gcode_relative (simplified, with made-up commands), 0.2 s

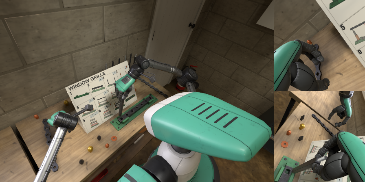R 447 -51 221, 2 4 -100, 8 100 4, 2, tips 15 34 124, 17 57 125, 6 44 66, -10 40 59, -20 38 56. L 524 233 153, 1 -1 -100, -100 1 -1, 40, tips 15 -20 124, 24 -74 126, 6 -74 126, -10 -40 66, -21 -39 60. Base. Camera 98 321 815, 41 -57 -71, -71 -69 15

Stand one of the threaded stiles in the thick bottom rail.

T1 G91 G1 X-3.5 Y0.1 Z-7.2 A-0.4 B0.0 C1.4 S0.0
T2 G91 G1 X0.0 Y0.0 Z0.0 A0.0 B0.0 C0.0 S39.4
